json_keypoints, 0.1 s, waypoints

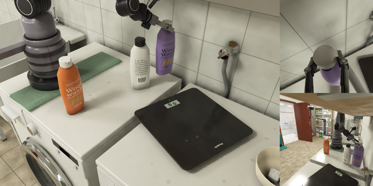R 390 299 1109, 21 81 -54, 97 -26 -1, 39. Camera 896 -434 1469, -52 60 -61, 76 66 -1
{"arm": {"points": [364.3, 201.2, 1173.8, 361.2, 306.2, 1108.8, 418.3, 291.0, 1108.4]}}

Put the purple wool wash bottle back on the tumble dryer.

{"arm": {"points": [326.2, 211.8, 1172.9, 331.4, 312.9, 1107.6, 352.1, 309.6, 1107.5]}}
